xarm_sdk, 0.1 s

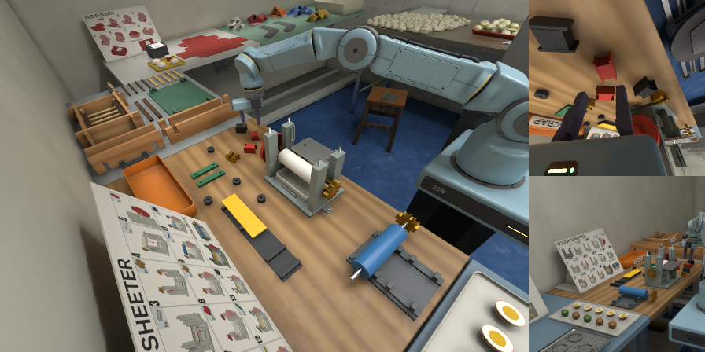R 389 -610 73, 10 18 -98, -88 47 0, 42. Base. Camera 816 19 539, -41 -59 -70, -78 62 -6
arm.set_servo_cartesian([389.2, -609.9, 72.8, -180.0, 12.0, -117.8])
arm.set_gripper_position(496)
base.move(0.0, 0.0, 0.0)

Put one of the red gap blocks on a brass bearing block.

arm.set_servo_cartesian([389.1, -609.9, 62.8, -179.9, 12.0, -117.9])
